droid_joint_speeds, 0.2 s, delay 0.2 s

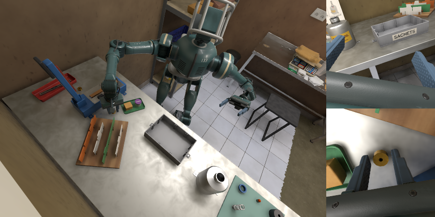R joints 100 52 -99 72 -83 91 -19, 543 -376 821, 0 0 -100, 63 -77 0, 35. L joints -36 54 48 139 -67 34 -59, 382 272 946, 75 -66 -6, -62 -66 -42, 110. Torso joints 209. Base. Camera 982 -134 1585, -59 3 -81, -21 96 19

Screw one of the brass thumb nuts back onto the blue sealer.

[0.00, 0.00, 0.00, 0.00, 0.00, 0.00, 0.00, 1.00, 0.00, 0.00, 0.00, 0.00, 0.00, 0.00, 0.00, 0.00, 0.000, 0.000, 0.000, 0.00]
